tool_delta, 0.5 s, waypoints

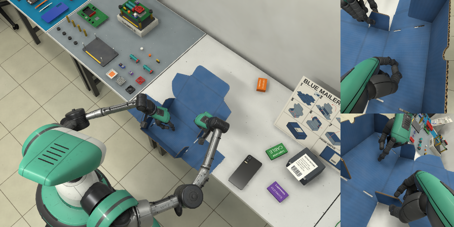R 39 1624 807, 9 99 9, -71 0 71, 8, tips 15 31 124, 15 64 125, 6 44 74, -10 40 66, -21 39 60. L -166 1677 857, -16 99 1, -99 -16 5, 0, tips 33 -78 95, 29 -110 122, 5 -40 64, -10 -37 59, -22 -38 54. Base. Camera 1699, -6 87 48, 100 7 0

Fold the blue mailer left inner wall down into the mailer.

R499500501500500500492t500505500i501494500m500500501r499500500l500500499 L499502509495500500500t500500499i500505501m500500500r500500500l500500499 B500500500
